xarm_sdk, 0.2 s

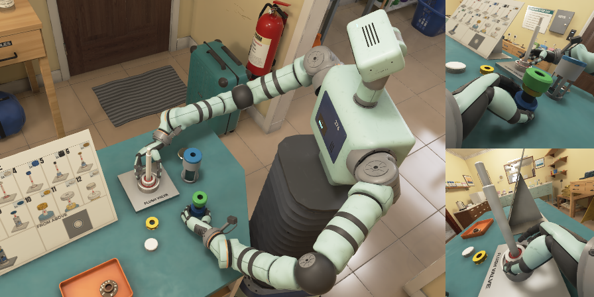R 628 -6 60, -4 87 -50, 100 4 0, 34, tips 12 7 105, 13 71 106, 5 37 55. L 479 103 17, -20 -88 -42, -98 22 0, 38, tips 13 -13 104, 18 -63 105, 3 -64 105. Base. Camera 667 738 1105, -21 -61 -76, -98 16 15
right.set_servo_cartesian([627.6, -6.4, 59.5, -180.0, -60.0, 92.5])
right.set_gripper_position(361)
right.move_thumb(11.8, 6.9, 104.9)
right.move_index(12.9, 70.7, 105.7)
right.move_middle(5.2, 36.8, 55.4)
left.set_servo_cartesian([479.3, 103.2, 17.4, 179.5, -65.0, -102.1])
left.set_gripper_position(396)
left.move_thumb(12.7, -13.3, 104.4)
left.move_index(17.6, -63.3, 105.1)
left.move_middle(3.4, -63.6, 105.4)
base.move(0.0, 0.0, 0.0)

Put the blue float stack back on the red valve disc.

right.set_servo_cartesian([628.6, -25.4, 75.7, -180.0, -60.0, 92.5])
right.set_gripper_position(399)
right.move_thumb(12.6, 3.9, 104.9)
right.move_index(13.1, 72.8, 105.6)
right.move_middle(5.2, 36.9, 61.4)
left.set_servo_cartesian([479.3, 103.2, 17.5, 179.6, -65.0, -102.1])
left.set_gripper_position(239)
left.move_thumb(13.7, -30.0, 101.5)
left.move_index(17.3, -52.8, 103.2)
left.move_middle(3.5, -57.2, 104.1)
